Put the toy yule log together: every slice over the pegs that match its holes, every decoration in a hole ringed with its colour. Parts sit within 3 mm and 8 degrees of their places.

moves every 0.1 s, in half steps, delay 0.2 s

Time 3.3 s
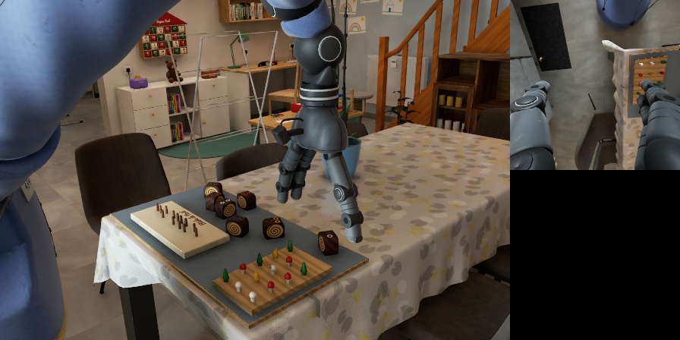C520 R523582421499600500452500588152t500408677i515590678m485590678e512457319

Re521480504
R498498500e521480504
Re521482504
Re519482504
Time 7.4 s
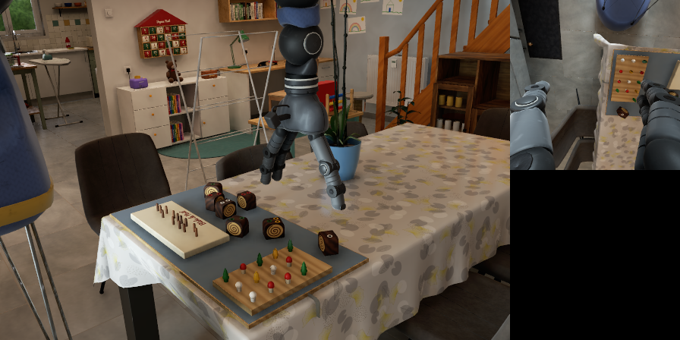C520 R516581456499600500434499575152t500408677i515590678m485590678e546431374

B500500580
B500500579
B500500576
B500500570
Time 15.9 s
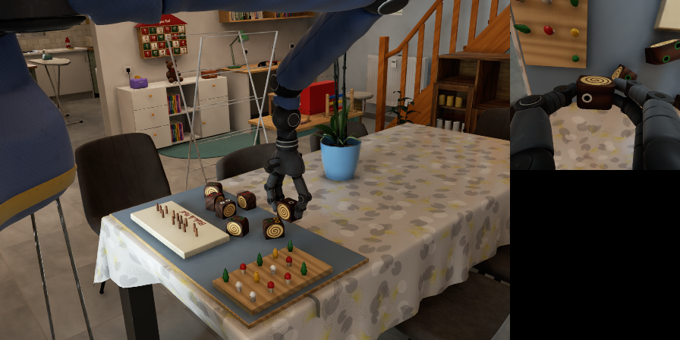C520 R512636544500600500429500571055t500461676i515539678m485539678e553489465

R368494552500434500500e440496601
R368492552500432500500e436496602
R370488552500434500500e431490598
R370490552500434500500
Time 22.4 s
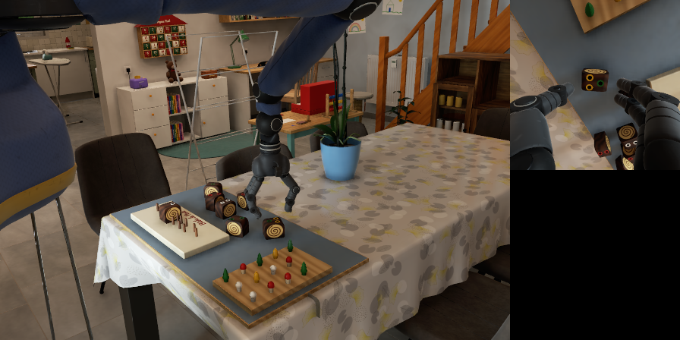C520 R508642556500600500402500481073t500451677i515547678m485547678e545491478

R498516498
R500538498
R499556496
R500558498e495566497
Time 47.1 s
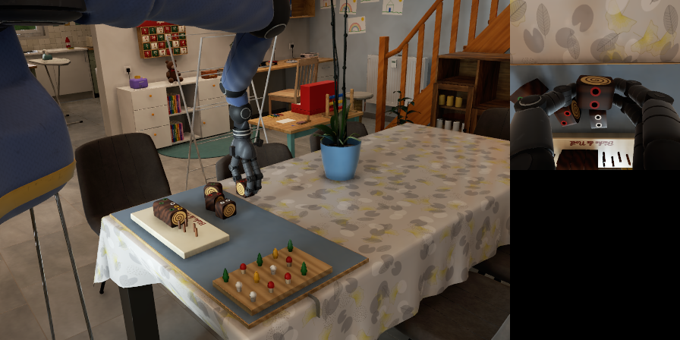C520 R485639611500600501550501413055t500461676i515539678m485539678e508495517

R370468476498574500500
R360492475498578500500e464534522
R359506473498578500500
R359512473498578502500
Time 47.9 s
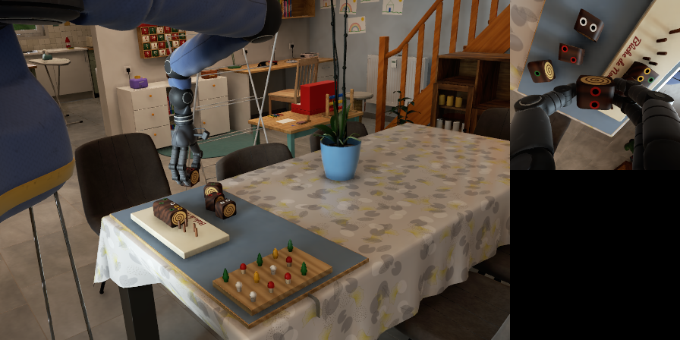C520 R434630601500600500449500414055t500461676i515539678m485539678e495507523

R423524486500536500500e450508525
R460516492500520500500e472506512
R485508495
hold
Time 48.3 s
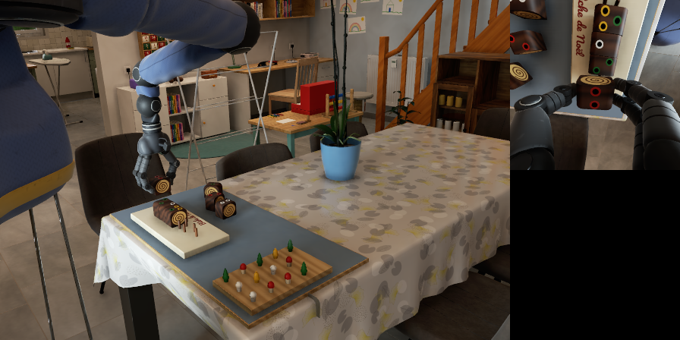C520 R414635597501600500423501436055t500461676i515539678m485539678e485510528

R498496500500500502500
R498498498
hold
hold
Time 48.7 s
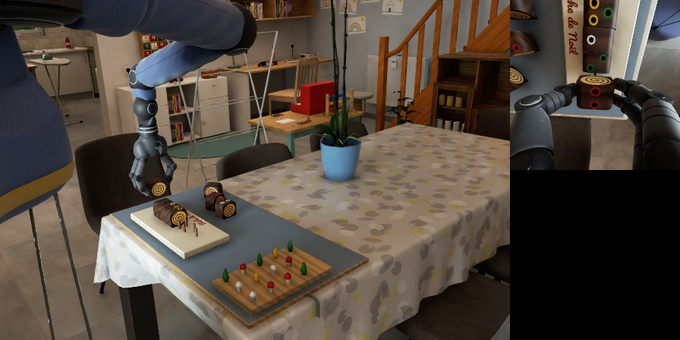C520 R413636597500600500422500438055t500461676i515539678m485539678e486510528

hold
R498512500500500498500
R498526500
R498532498498500498500
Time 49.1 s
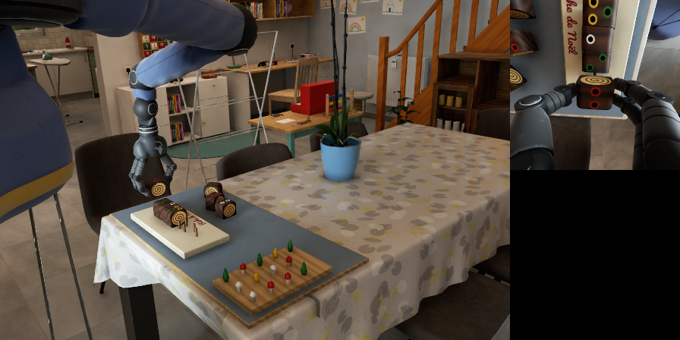C520 R413637597500600500422500438055t500461676i515539678m485539678e485511528

R501526496
R501522494
R499516496502500500500
R498512498
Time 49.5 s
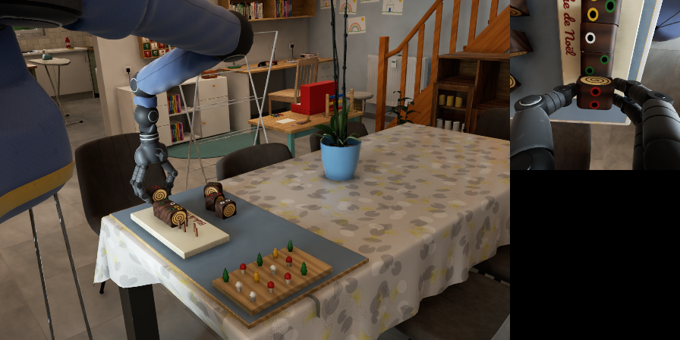C520 R413643597501600499422500438055t500461676i515539678m485539678e483515528

R498514498
R498522498
R498528498
R498526498
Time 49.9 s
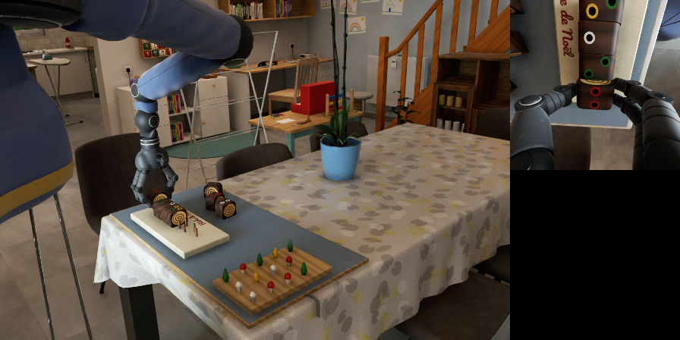C520 R413647597501600500422500438055t500461676i515539678m485539678e483517528

R498518498
R498508498
hold
hold
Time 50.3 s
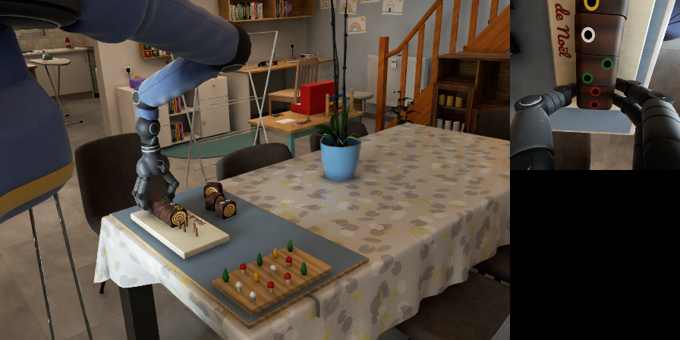C520 R413652597501600500422500438055t500461676i515538678m485538678e482520528

Rt500508499i500494499m500494499
R498498500t500503500i500498500m500498500
R498496500t500499500i500501500m500501500
R498490498t500498500i500502500m500502500
R498472498t500497500i500503500m500503500
R498448498t500496500i500504500m500504500
R506416499t500493500i500507500m500506500e519448504
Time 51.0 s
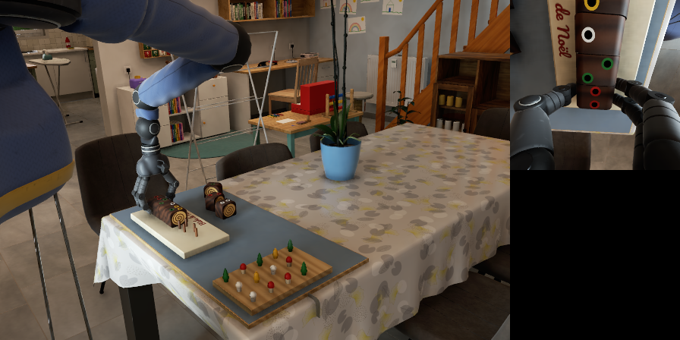C520 R413651597501600500422500438059t500459677i515541678m485540678e482519528

R524398497498498500500m500505500
R561412497498496500500m500504500
R597450496498494500500i500501500
R618490496500494500500
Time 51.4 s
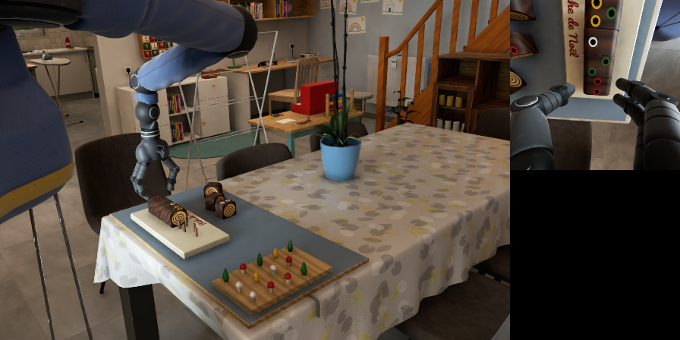C520 R417634597500600500422500437072t500452677i515547678m485546678e491507526

R626512496500496500500
R622526495500496500500e557502461
R620528495500494500500
R614528496500494500500
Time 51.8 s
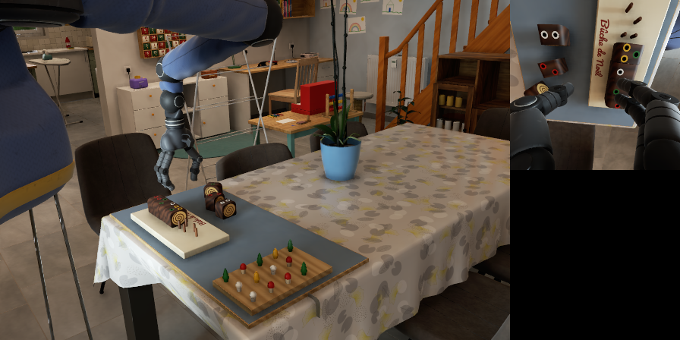C520 R441633596500600500425500434073t500452677i515547678m485547678e505505518

R603530495500496500500
R577530496
R546526496502498498500
R518516498
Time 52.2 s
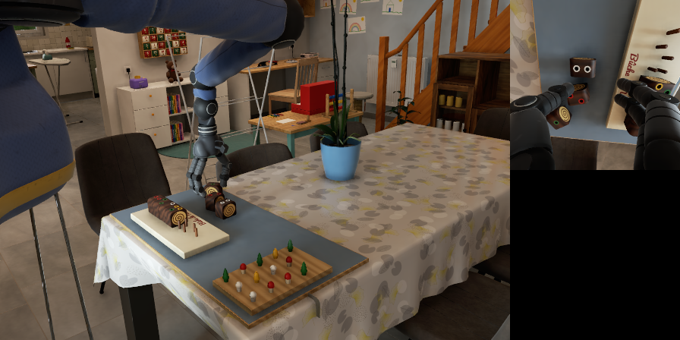C520 R465639596499600500427499431073t500452677i515547678m485547678e514507511

hold
hold
hold
hold
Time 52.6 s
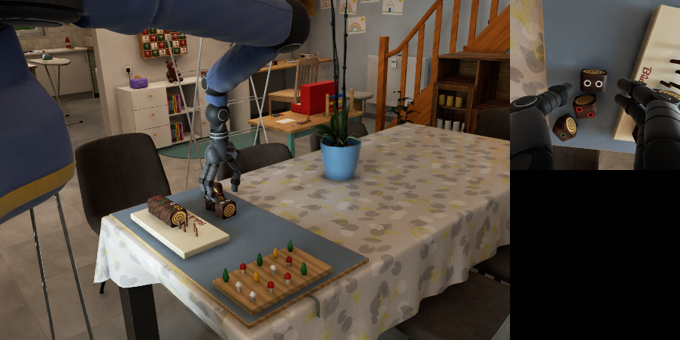C520 R469643596500600500428500431073t500452677i515547678m485547678e514508510

R502516500
R505536503
R502554502
R498556500
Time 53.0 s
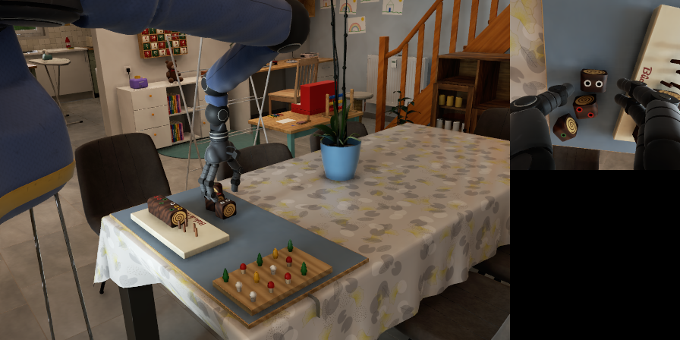C520 R469645596500600500428500431073t500452677i515547678m485547678e513511510

R496548499e481532506
R498532498e487518505
R498512498
R498502498
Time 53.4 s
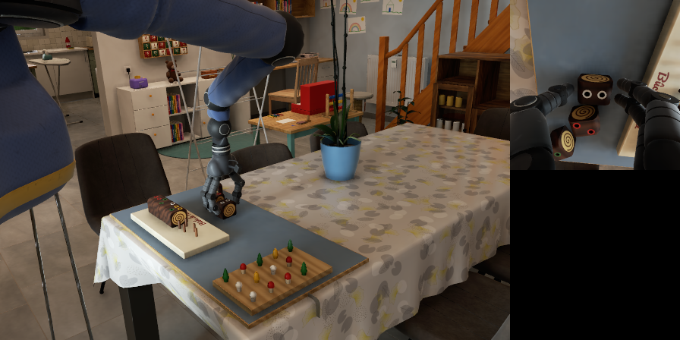C520 R470656596500600500428500431073t500451677i515547678m485547678e510516512

hold
hold
Rt500504500i500496500m500496500
Rt500505500i500495500m500495500
Rt500505500i500495500m500495500
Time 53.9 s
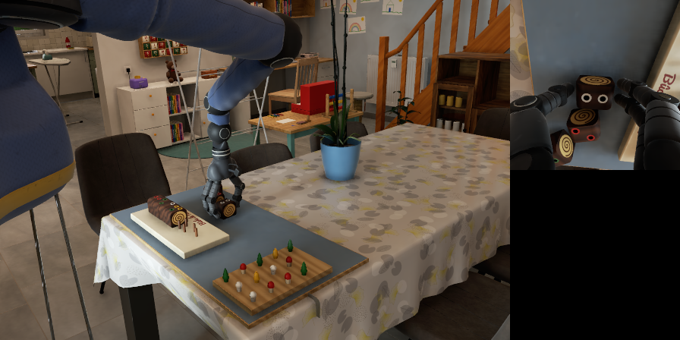C520 R470657596500600500428500431073t500452677i515547678m485547678e510516512

Rt500505500i500495500m500495500
Rt500505500i500495500m500495500
Rt500505500i500495500m500495500
Rt500501500i500495500m500495500
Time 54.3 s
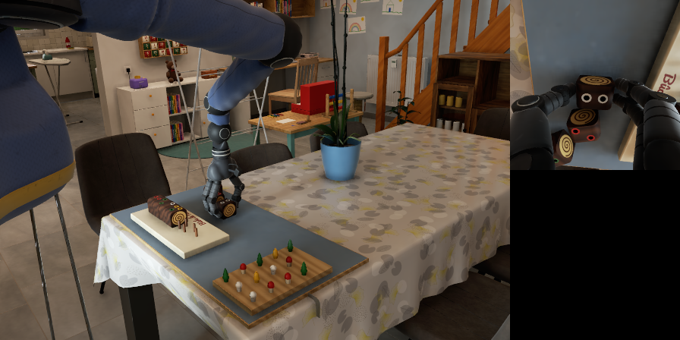C520 R470658596500600500428500431061t500458677i515541678m485541678e510516512

Rt500502500i500499500m500499500
Rt500506499i500496499m500497499
Rt500510498i500494499m500494499
Rt500511498i500492499m500493499
Rt500511498m500492499
hold
R498494498
R498486498i500491498
R498470498
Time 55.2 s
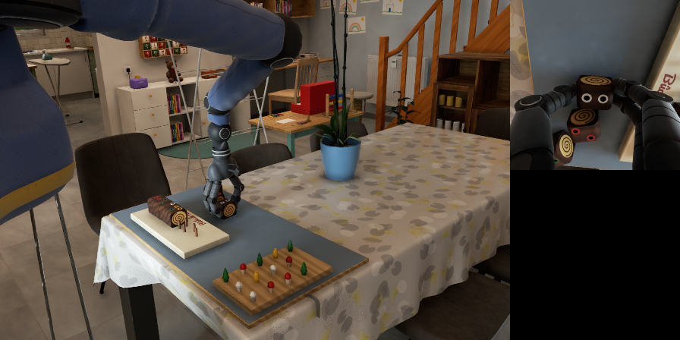C520 R470657596500600500428500431055t500461677i515539678m485539678e510516512

R497448497
R491418494500502500500
R480400482
R454416455498504500500
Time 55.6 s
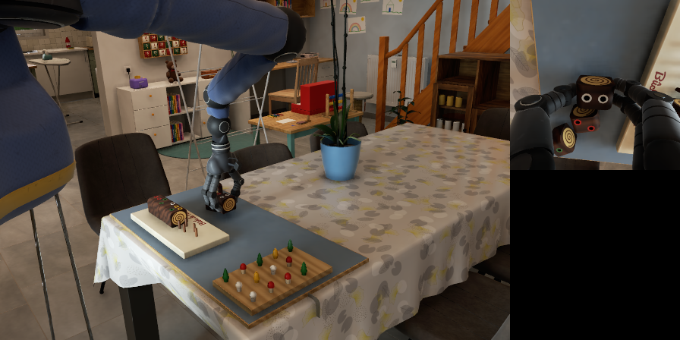C520 R469648596500600501427501431055t500461677i515538678m485538678e514511510

R427448427498506500500e523480483
R412472412498506500500e516496486
R410482411498506500500e507506492
R410492411498506500500e501514496
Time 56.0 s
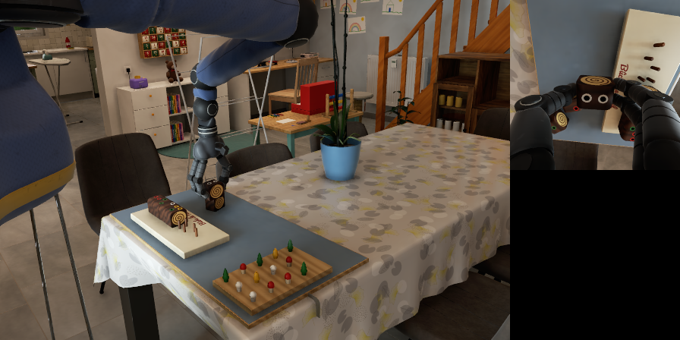C520 R457635583500600501425501434055t500461677i515538678m485538678e519505507

R417496419498506500500e496514501
R438504440
R457512462
R480510482498502500500
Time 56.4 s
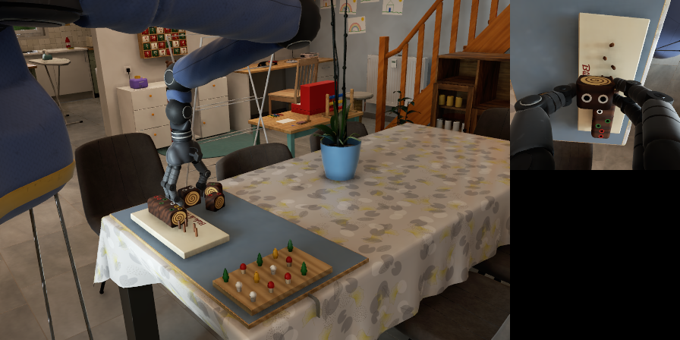C520 R441634567501600501422501437055t500461677i515538678m485538678e519507506

hold
R497498497498500502500
hold
hold
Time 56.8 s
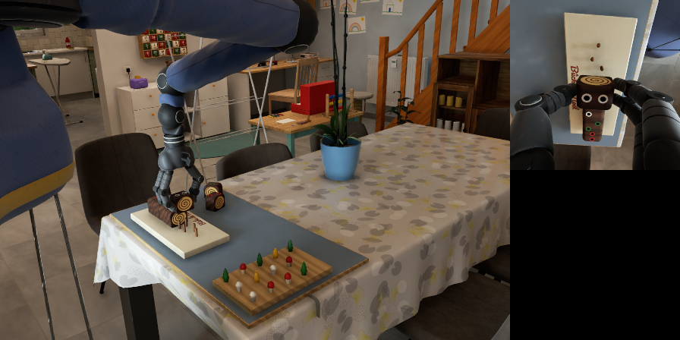C520 R439636565500600500422500438055t500461677i515538678m485538678e519509506

R496496501
hold
hold
hold
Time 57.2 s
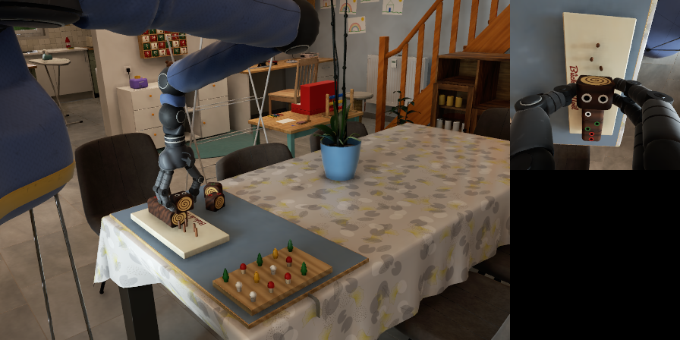C520 R439636565499600500422500437055t500461677i515538678m485538678e519509506

R496510499
R494524499502502498500
R492532502
R493526506
R497520503
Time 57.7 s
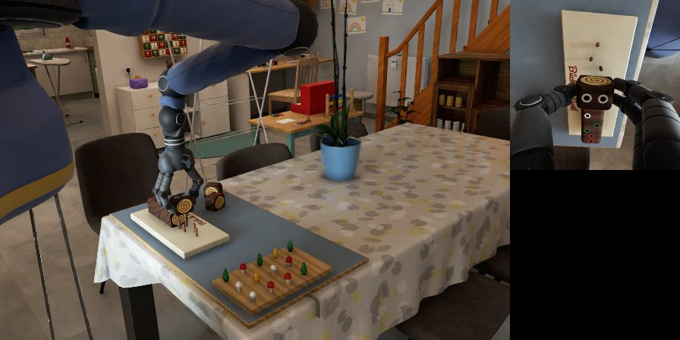C520 R438639565500600500422500438055t500461677i515538678m485538678e517512507

R498516498
R498514498
R498514498
R498520500
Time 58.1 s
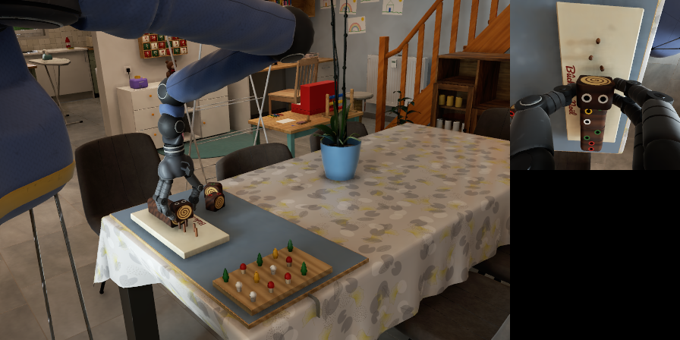C520 R438644565500600500421500438055t500461677i515538678m485538678e516514507

R498528498
R498526498
R498518498
R498508500
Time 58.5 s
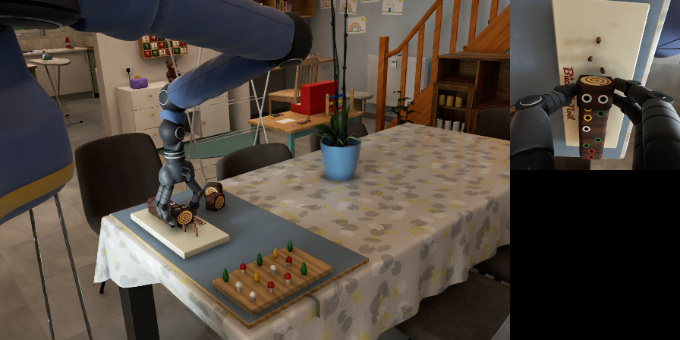C520 R438650565500600500422500438055t500461677i515538678m485538678e515518507

hold
R496498499
hold
Rt500508499i500494499m500494499
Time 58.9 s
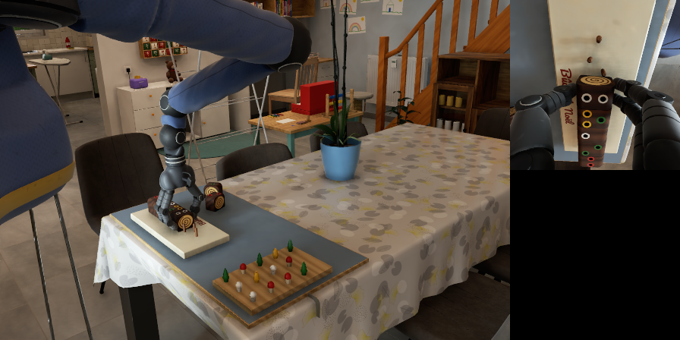C520 R438651565500600500422501438055t500460677i515538678m485538678e515519507

Rt500503500i500498500m500498500
R498496500t500499500i500501500m500501500
R498494500t500498500i500502500m500502500
R498490498t500497500i500503500m500503500
R498474498t500496500i500504500m500504500e503480503
R498450500500498500500t500493500i500507500m500507500
R501418506500496500500
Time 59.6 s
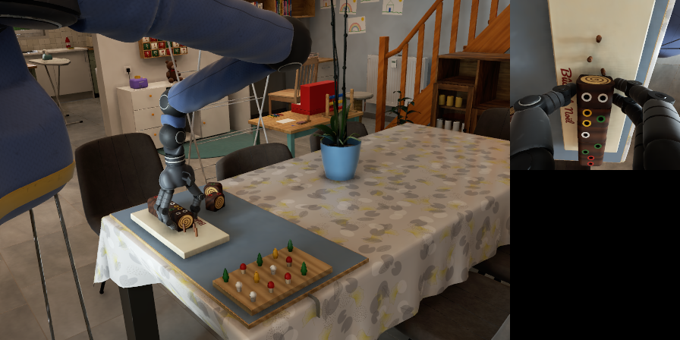C520 R438650565500600500422501438061t500457677i515541678m485541678e515517507

R505400515500494500500
R520412547498488500500
R535440580498484498500
R545478605498482498500e470472531
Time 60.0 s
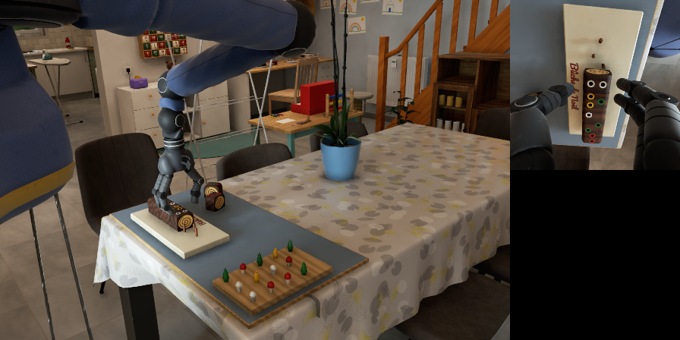C520 R439634568500600501424501435073t500451677i515547678m485547678e518506508

R548504610500480500500e462486535
R548518609500480500500
R547522607502482500500
R543530597502482500500
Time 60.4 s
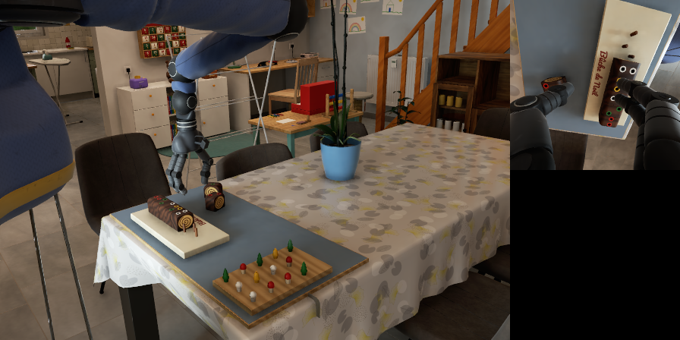C520 R448631589500600499433499425074t500451677i515547678m485547678e510502515

R539538586503484497500
R525540562503488497500
R513536532
R504522509
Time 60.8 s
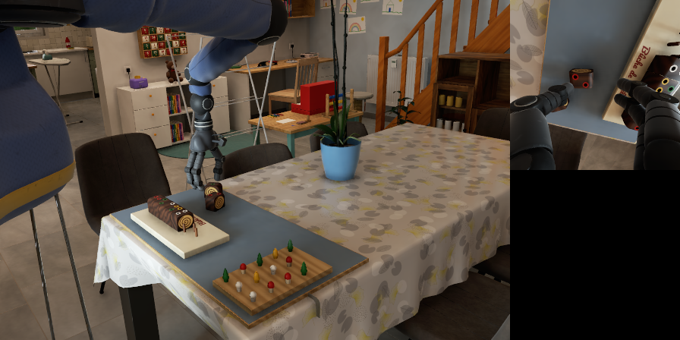C520 R457638609500600499443499418074t500451677i515547678m485547678e499506522

R498506500504498499500
R498498498
hold
hold
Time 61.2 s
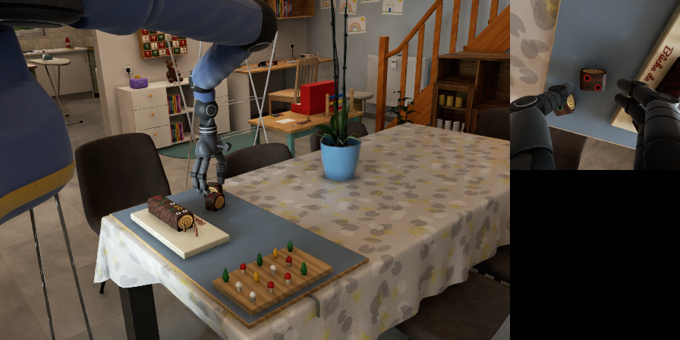C520 R458642612500600500445500417074t500451677i515547678m485547678e498508522

hold
hold
hold
R497498497
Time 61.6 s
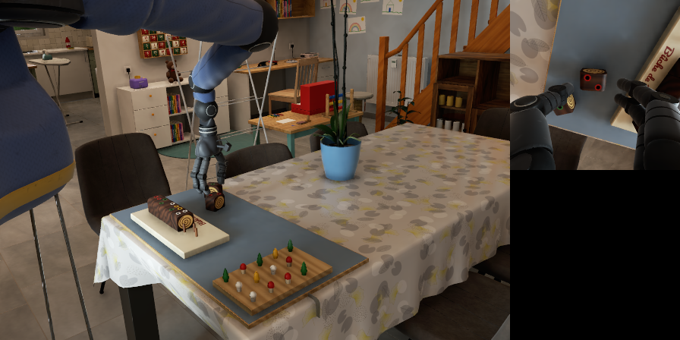C520 R458642612500600501445500417074t500451677i515547678m485547678e498508522

hold
hold
hold
R500516502500502500500
R505536503
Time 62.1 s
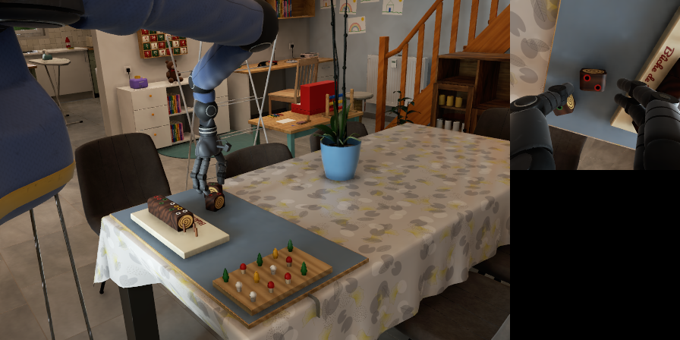C520 R458642612500600501445500417074t500451677i515547678m485547678e498508522

R502556502
R500560500
R498550498
R498534498
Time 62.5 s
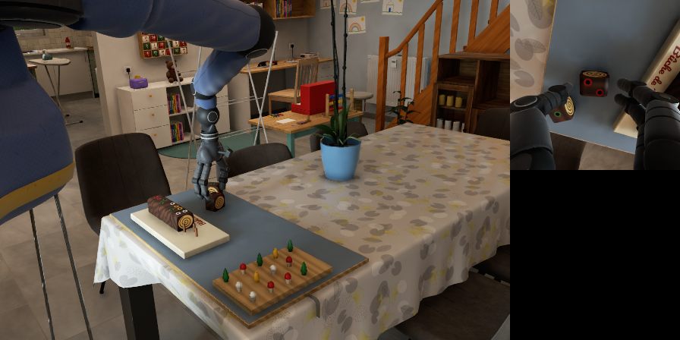C520 R459651613500600500444500417074t500451677i515547678m485547678e494515523

R498514498
hold
hold
hold
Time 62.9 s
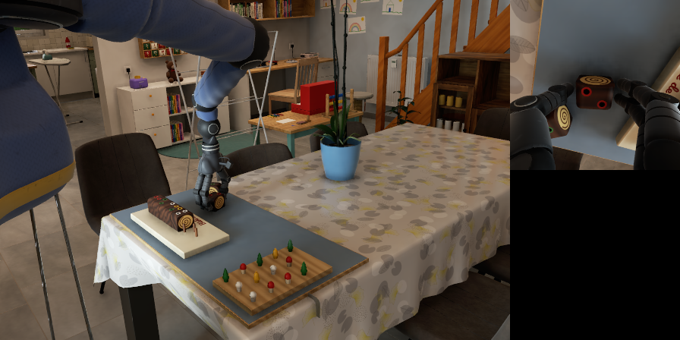C520 R459658613500600500444500417074t500451677i515547678m485547678e492518523

Rt500504500i500496500m500496500
Rt500505500i500495500m500495500
Rt500505500i500495500m500495500
Rt500505500i500495500m500495500
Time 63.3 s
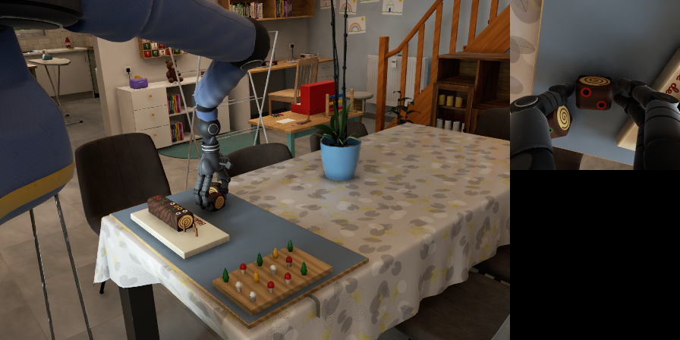C520 R459658613500600501444500417068t500454677i515545678m485544678e492518523

Rt500505500i500495500m500495500
Rt500505500i500495500m500495500
Rt500500499i500495500m500495500
Rt500502499i500499499m500499499
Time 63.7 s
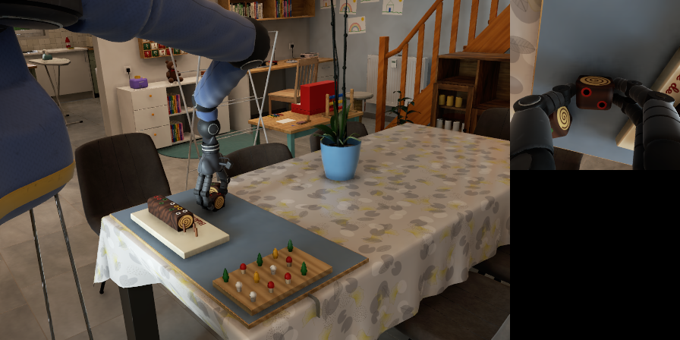C520 R459658612500600501444500417058t500459677i515539678m485539678e492518523

Rt500507499i500497499m500497499
Rt500512498i500495499m500495499
Rt500512498i500493499m500493499
Ri500492499m500492499
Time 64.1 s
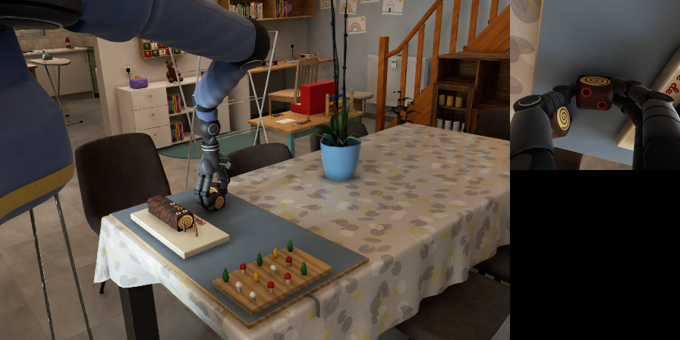C520 R459658612500600501444500417056t500461677i515539678m485539678e492518523

Ri500491499m500491499
R498494498
R498486500e490492508
R498466500
R497442497
R497414486500504500500
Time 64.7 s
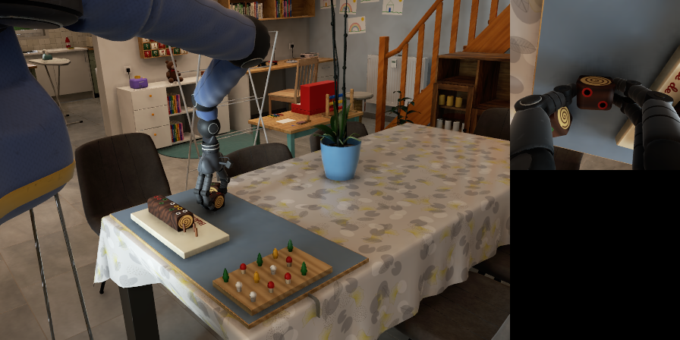C520 R459655613500600501444500417055t500461677i515539678m485538678e493515523

R490396471498508500500
R483406438498512500500
R472436406498516500500
R467464384498518500500e566488453
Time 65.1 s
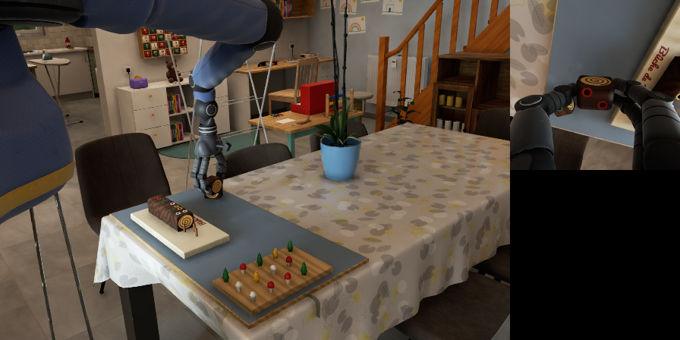C520 R458637606500600501440501420055t500461677i515539678m485538678e504505519

R464484377498518500500e559500453
R463498373498518500500e552512454
R463504375496518501500e546518456
R464506379496518501500e538522459
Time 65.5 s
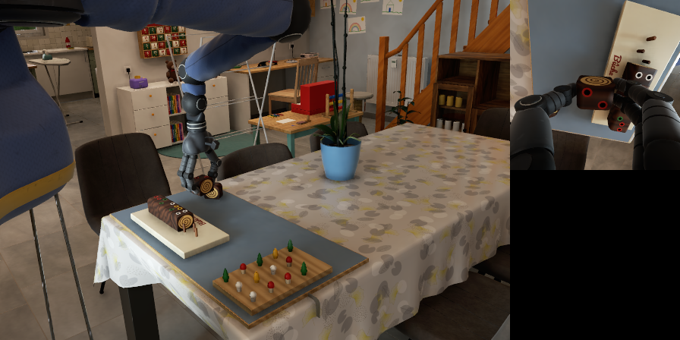C520 R451632582500600502430502428055t500461677i515539678m485538678e518503508

R466510389496516501500e531524465
R472514416498512500500e519522475
R483518448498506500500
R491514477
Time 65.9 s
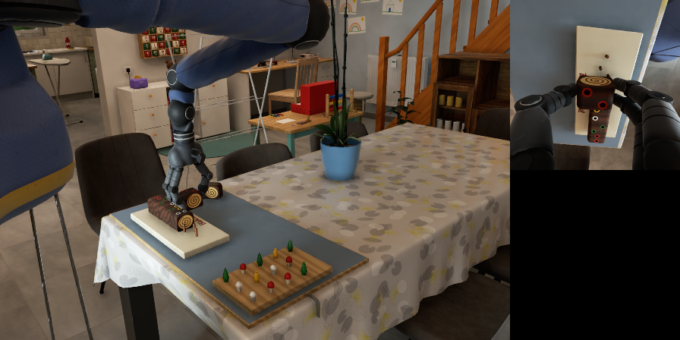C520 R445634560501600501423501437055t500461677i515539678m485538678e525507501

R494506491
hold
hold
hold
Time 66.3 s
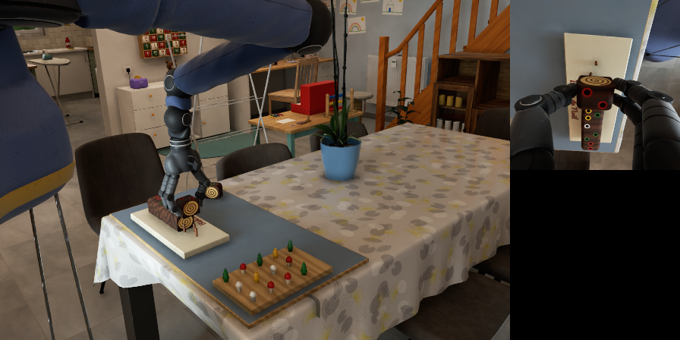C520 R444636557500600500422500437055t500461677i515539678m485538678e525509500

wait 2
R500510498500502502500
R500524498498502502500
R498530500
R495526503
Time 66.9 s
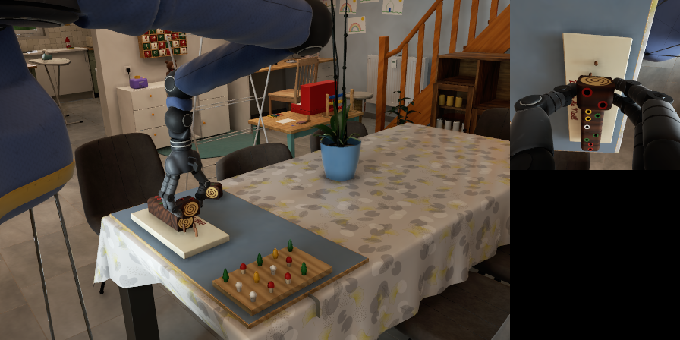C520 R445639557499600500422499438055t500461677i515539678m485538678e525510500

R494520501
R496514499
R498512500
R500514500
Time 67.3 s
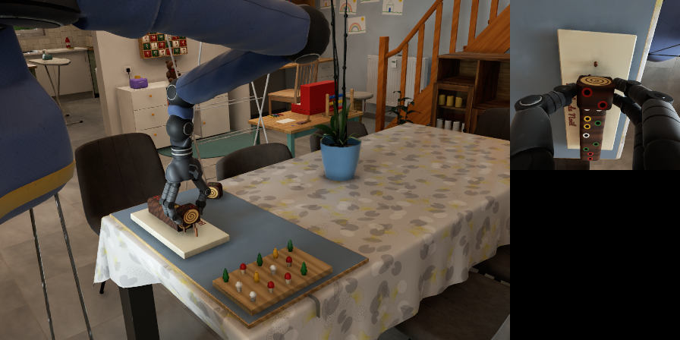C520 R444644557499600499422499438055t500461677i515539678m485538678e524514500

R498522498
R498528498
R498526498
R498518498
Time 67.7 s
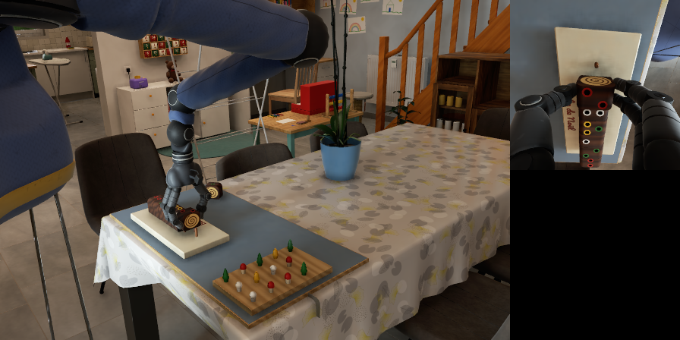C520 R444649557499600499422499438055t500461677i515539678m485538678e523517500

hold
R498500498
hold
hold
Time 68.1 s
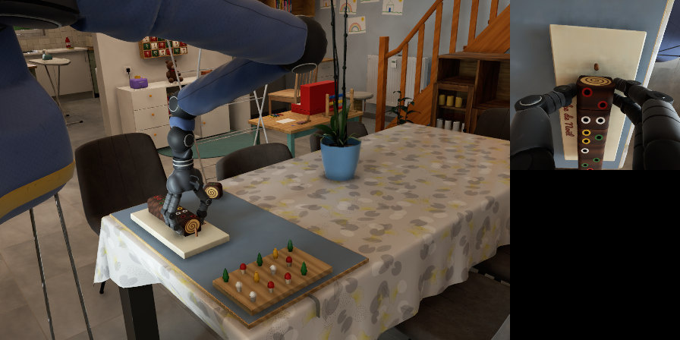C520 R444651557499600499422499438055t500461677i515539678m485538678e522519500

Rt500507499i500493499m500493499
R498496500t500502500i500498500m500498500
R498494500t500499500i500501500m500501500
R498490498t500498500i500502500m500502500
R498470498t500497500i500503500m500503500e506480501
R498446500500502500500t500496500i500504500m500504500e509466502
R499412506500508500500t500493500i500507500m500507500e513452501
